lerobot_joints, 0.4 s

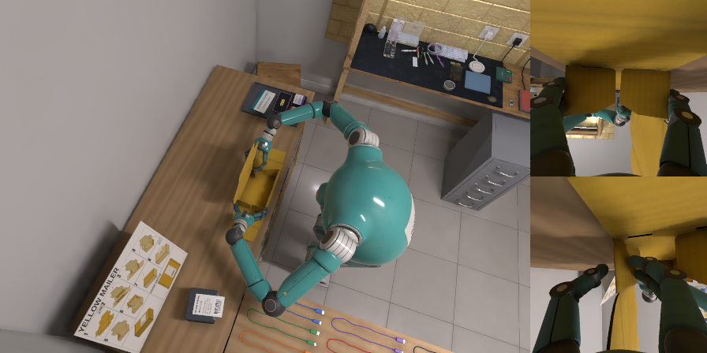R joints 57 62 -35 104 105 -49 -137, 523 -99 44, 17 81 -56, -98 20 -1, 32, tips 0 -23 145, 12 22 147, -12 30 147. L joints 49 61 -29 108 111 -57 -149, 457 98 39, 0 -86 -52, 100 0 0, 126, tips 0 76 145, 12 -77 145, -12 -77 144. Torso joints 403. Base. Camera 244 689 1510, 12 -45 -88, -94 -33 4
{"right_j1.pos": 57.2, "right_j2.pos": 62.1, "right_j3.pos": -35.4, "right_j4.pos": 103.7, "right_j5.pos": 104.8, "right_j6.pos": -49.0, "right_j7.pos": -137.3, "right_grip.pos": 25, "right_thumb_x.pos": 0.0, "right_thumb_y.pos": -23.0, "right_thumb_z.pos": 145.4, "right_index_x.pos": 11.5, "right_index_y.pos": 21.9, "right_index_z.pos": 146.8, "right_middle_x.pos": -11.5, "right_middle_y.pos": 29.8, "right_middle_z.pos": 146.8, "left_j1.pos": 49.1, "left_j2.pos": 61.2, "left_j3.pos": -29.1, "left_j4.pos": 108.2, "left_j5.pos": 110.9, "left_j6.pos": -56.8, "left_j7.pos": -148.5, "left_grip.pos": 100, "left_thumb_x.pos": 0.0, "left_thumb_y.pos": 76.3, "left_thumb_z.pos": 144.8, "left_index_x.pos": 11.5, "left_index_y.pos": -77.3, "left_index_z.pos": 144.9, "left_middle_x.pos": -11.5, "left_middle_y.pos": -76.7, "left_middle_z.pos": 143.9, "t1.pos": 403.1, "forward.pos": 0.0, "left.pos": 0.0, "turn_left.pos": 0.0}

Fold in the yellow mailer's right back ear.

{"right_j1.pos": 56.5, "right_j2.pos": 63.2, "right_j3.pos": -35.4, "right_j4.pos": 105.5, "right_j5.pos": 104.7, "right_j6.pos": -48.1, "right_j7.pos": -136.5, "right_grip.pos": 25, "right_thumb_x.pos": 0.0, "right_thumb_y.pos": -23.5, "right_thumb_z.pos": 144.9, "right_index_x.pos": 11.5, "right_index_y.pos": 22.2, "right_index_z.pos": 146.9, "right_middle_x.pos": -11.5, "right_middle_y.pos": 27.9, "right_middle_z.pos": 146.6, "left_j1.pos": 49.2, "left_j2.pos": 61.1, "left_j3.pos": -29.3, "left_j4.pos": 107.9, "left_j5.pos": 110.8, "left_j6.pos": -57.0, "left_j7.pos": -148.7, "left_grip.pos": 96, "left_thumb_x.pos": 0.0, "left_thumb_y.pos": 62.3, "left_thumb_z.pos": 149.7, "left_index_x.pos": 11.5, "left_index_y.pos": -66.0, "left_index_z.pos": 149.0, "left_middle_x.pos": -11.5, "left_middle_y.pos": -66.4, "left_middle_z.pos": 147.8, "t1.pos": 402.8, "forward.pos": 0.0, "left.pos": 0.0, "turn_left.pos": 0.0}
